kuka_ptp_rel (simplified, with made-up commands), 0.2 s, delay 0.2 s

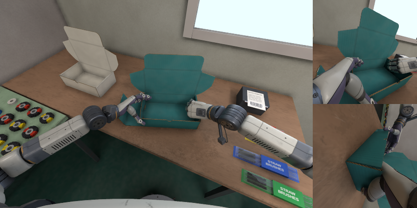R joints 31 54 -53 117 40 -36 -49, 541 -159 32, 77 -7 -63, 2 100 -9, 4, tips 8 28 123, 25 46 124, 5 47 123, -12 46 121, -28 49 109. L joints 22 50 -46 116 54 -21 51, 492 68 72, 3 -81 -58, -97 12 -23, 96, tips 15 18 120, 21 -112 120, 4 -112 122, -12 -113 118, -28 -108 100. Torso joints 608. Base. Head 3 50. Camera 120 4 565, 64 3 -77, 5 -100 0

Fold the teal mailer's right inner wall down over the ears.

R: PTP_REL {A1 -0.42, A2 -0.91, A3 0.18, A4 -0.19, A5 -2.25, A6 -1.27, A7 1.56}
R: GRIP(0.0)
R: SET_thumb({thumb_x 0.5, thumb_y -1.0, thumb_z 0.8})
R: SET_index({index_x -0.3, index_y -1.3, index_z -0.9})
L: PTP_REL {A1 0.12, A2 -0.04, A3 -0.08, A4 -0.12, A5 0.14, A6 -0.01, A7 -0.08}
L: SET_little({little_x -0.7, little_y -1.1, little_z -1.3})
